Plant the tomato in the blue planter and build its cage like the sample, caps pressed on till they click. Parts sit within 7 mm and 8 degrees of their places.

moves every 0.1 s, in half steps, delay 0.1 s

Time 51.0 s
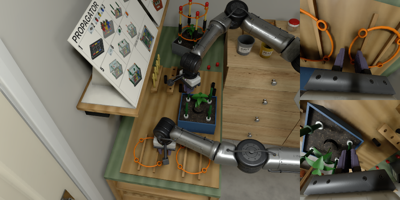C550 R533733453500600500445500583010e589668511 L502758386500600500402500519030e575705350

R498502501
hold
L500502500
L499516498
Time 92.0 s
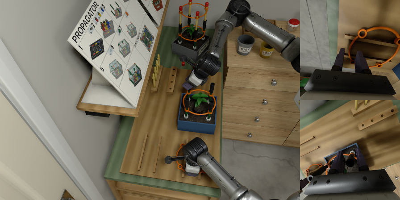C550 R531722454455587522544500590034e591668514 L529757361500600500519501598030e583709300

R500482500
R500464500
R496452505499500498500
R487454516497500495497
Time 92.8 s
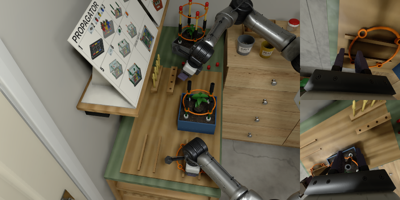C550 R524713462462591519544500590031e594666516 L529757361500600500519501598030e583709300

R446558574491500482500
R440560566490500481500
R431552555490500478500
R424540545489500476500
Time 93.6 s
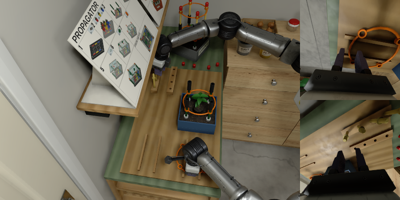C550 R498731487492600504544500590031e581680504 L529757361499600499519501598030e583709300

R466526506495500489500
R479540502
R493546500501500497500
R498542501
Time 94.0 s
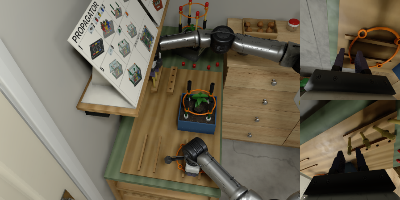C550 R490736488500600500544500590031e572687489 L529757361499600499519501598030e583709300

R500526500500500500500
hold
hold
hold
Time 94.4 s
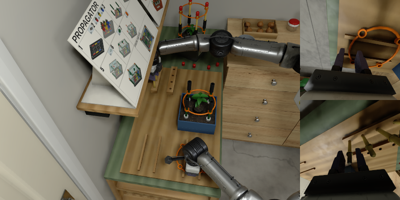C550 R490742489500600500544500590031e572691487 L529757361500600500519501598030e583709300

R500500500500500500469
hold
hold
hold
hold
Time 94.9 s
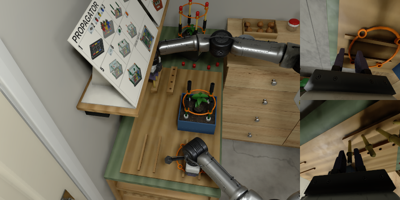C550 R490742489500600500544500590019e572691487 L529757361500600500519501598030e583709300

hold
hold
hold
R500498500
R500482500
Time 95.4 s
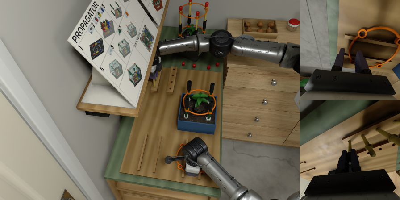C550 R490742489500600500544500590010e572691487 L529757361500600500519501598030e583709300

R500466500
R507458496e504468514
R516462492500498500500
R537470483
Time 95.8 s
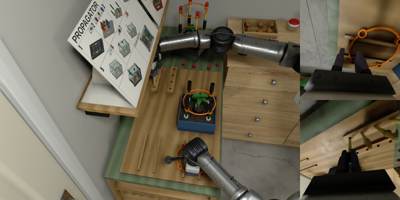C550 R491735488500600500544500590010e572687488 L529757361500600500519501598030e583709300

R556482473500496500500
R571486466499494498500
R583484460499494498500e553472573
R593476456499494498500e553468566
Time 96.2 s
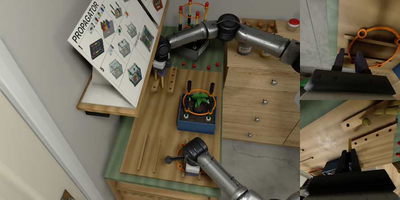C550 R506730480500600501540500591010e583679507 L529757361500600500519500598030e583709300

R596470456499494498500
R591460457499492498500
R586446456499492498500
R576434455499492498500
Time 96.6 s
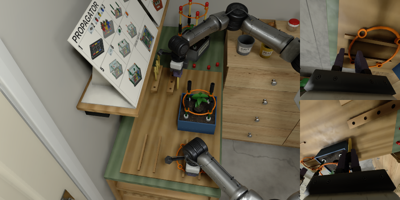C550 R524723472500600500536500593010e591675516 L529757361500600500519500598030e583709300

R563428454500492500500
R554422448500492500500e511456495
R544420440499492498500
R539422431499492498500
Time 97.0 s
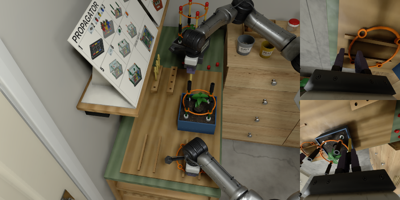C550 R537707461499600500530500595010e596668519 L529757361500600500519501598030e583709300

R536430424500492500500
R534440418500492500500
R534450410500492500500
R536462405499492498500e478460445
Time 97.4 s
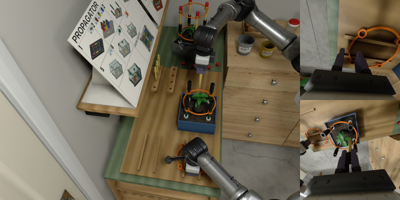C550 R546692442500600500524500597010e592657509 L529757361500600499519501598030e583709300

R537474404499494498500
R534486413500494500500
R525494433
R516500459
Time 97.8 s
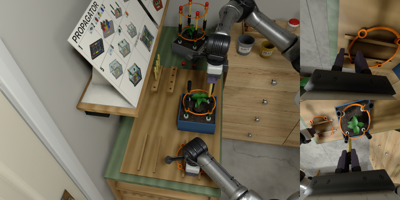C550 R553688425500600500520500598010e588652499 L529757361500600499519501598030e583709300

R508502483
hold
hold
hold
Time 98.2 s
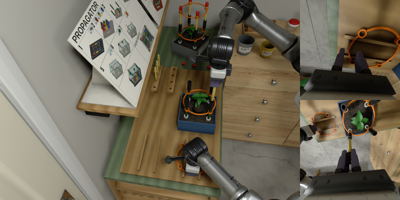C550 R554688422500600500520500598010e587651496 L529757361500600500519501598030e583709300

R497508499
R497518499
R500526500
R501530502
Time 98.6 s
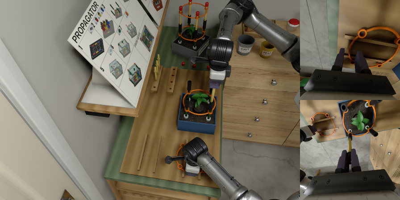C550 R554691421500600500520500598010e586652496 L529757361500600500519501598030e583709300

R500532500e498508504
R500528500
R500514500
R500504500499500498500
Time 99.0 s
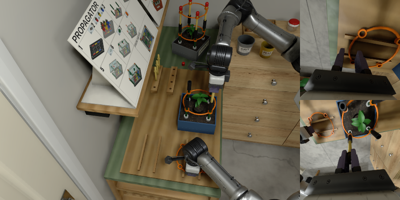C550 R554697421500600500520500598010e586654497 L529757361500600500519501598030e583709300

R500504500
hold
R500504500500500500518
hold
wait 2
